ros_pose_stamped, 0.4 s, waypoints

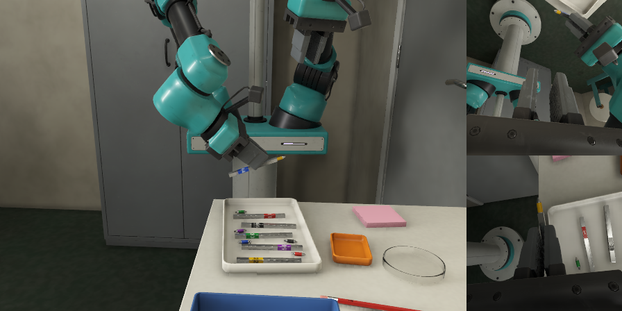R 712 -34 108, -12 75 -65, 99 4 -14, 6. L 719 50 309, -30 -16 -94, 34 -94 6, 19. Camera 1480 -79 347, -96 0 -29, 0 100 0
right_pose: {position: {x: 0.7124, y: -0.0336, z: 0.1083}, orientation: {x: -0.650, y: -0.633, z: -0.244, w: 0.343}}
right_gripper: {position: 0.0057}
left_pose: {position: {x: 0.7186, y: 0.0501, z: 0.3092}, orientation: {x: 0.971, y: 0.163, z: -0.162, w: 0.056}}
left_gripper: {position: 0.0185}

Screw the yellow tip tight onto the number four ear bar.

right_pose: {position: {x: 0.7243, y: -0.0216, z: 0.0583}, orientation: {x: -0.660, y: -0.706, z: -0.173, w: 0.189}}
right_gripper: {position: 0.0004}
left_pose: {position: {x: 0.7189, y: 0.0502, z: 0.3092}, orientation: {x: 0.971, y: 0.164, z: -0.163, w: 0.059}}
